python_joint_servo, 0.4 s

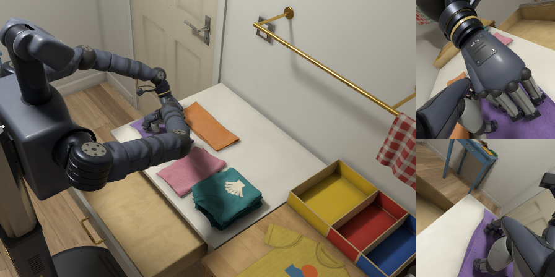R joints 68 -3 -100 55 103 -40 -44, 512 161 821, 0 0 -100, 0 100 0, 62, tips 15 8 124, 21 85 125, 4 86 125, -13 86 121, -27 85 110. L joints 71 29 -100 52 -50 55 93, 601 161 823, 1 0 -100, -1 100 0, 62, tips 15 -8 124, 21 -85 125, 4 -85 125, -13 -86 122, -28 -88 109. Torso joints 751. Base. Camera -218 -979 2095, 49 53 -69, 77 -63 6
right.servo_j([1.189, -0.045, -1.752, 0.963, 1.792, -0.693, -0.767])
right.gripper.move(0.062)
right.move_thumb(0.015, 0.008, 0.124)
right.move_index(0.021, 0.085, 0.125)
right.move_middle(0.004, 0.086, 0.125)
right.move_ring(-0.013, 0.086, 0.121)
right.move_little(-0.027, 0.085, 0.110)
left.servo_j([1.243, 0.502, -1.751, 0.908, -0.867, 0.953, 1.630])
left.gripper.move(0.062)
left.move_thumb(0.015, -0.008, 0.124)
left.move_index(0.021, -0.085, 0.125)
left.move_middle(0.004, -0.085, 0.125)
left.move_ring(-0.013, -0.086, 0.122)
left.move_little(-0.028, -0.088, 0.109)
torso.move(0.751)
base.move(0.000, 0.000, 0.000)

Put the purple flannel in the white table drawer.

right.servo_j([1.176, -0.052, -1.747, 0.942, 1.794, -0.693, -0.784])
right.move_thumb(0.014, 0.008, 0.124)
right.move_index(0.020, 0.086, 0.125)
right.move_little(-0.028, 0.089, 0.109)
left.servo_j([1.236, 0.495, -1.748, 0.892, -0.865, 0.955, 1.622])
left.move_middle(0.004, -0.086, 0.125)
